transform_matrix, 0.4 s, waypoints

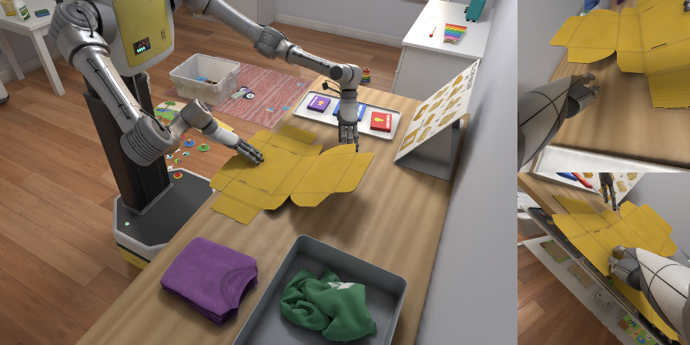R 428 6 740, 6 2 -100, 97 24 6, 39, tips 31 106 99, 29 154 105, 4 168 107, -19 156 105. L 747 289 776, -3 5 -100, -50 86 6, 39, tips 30 -104 101, 29 -155 105, 5 -165 110, -19 -156 105. Base. Camera 1020 -849 1633, -36 64 -68, 87 49 0
right matrix: -0.243 0.968 0.056 0.428 0.970 0.243 0.022 0.006 0.007 0.060 -0.998 0.740; gripper: 0.039; thumb: 0.031 0.106 0.099; index: 0.029 0.154 0.105; middle: 0.004 0.168 0.107; ring: -0.019 0.156 0.105
left matrix: -0.863 -0.503 -0.032 0.747 -0.504 0.862 0.054 0.289 0.001 0.063 -0.998 0.776; gripper: 0.039; thumb: 0.030 -0.104 0.101; index: 0.029 -0.155 0.105; middle: 0.005 -0.165 0.110; ring: -0.019 -0.156 0.105
base: 0.000 0.000 0.000

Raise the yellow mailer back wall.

right matrix: -0.244 0.970 -0.002 0.427 0.970 0.244 0.003 0.004 0.003 -0.002 -1.000 0.732; gripper: 0.040; thumb: 0.029 0.099 0.107; index: 0.029 0.153 0.107; middle: 0.006 0.155 0.121; ring: -0.019 0.155 0.107
left matrix: -0.866 -0.499 -0.028 0.735 -0.500 0.865 0.045 0.225 0.002 0.053 -0.999 0.774; thumb: 0.030 -0.105 0.101; index: 0.028 -0.155 0.106; middle: 0.005 -0.166 0.110
